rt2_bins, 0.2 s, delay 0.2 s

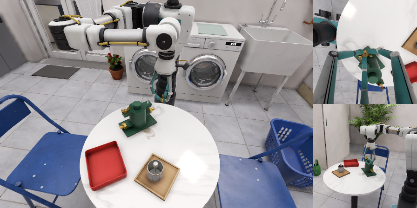R 373 53 153, 0 0 -100, 95 -31 0, 11, tips 0 -11 199, 11 7 199, -12 5 199. Camera 911 157 594, -73 -18 -65, -27 96 4

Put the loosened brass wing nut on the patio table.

0 127 134 92 128 128 128 255 127 129 128 125 126 127 129 128 127
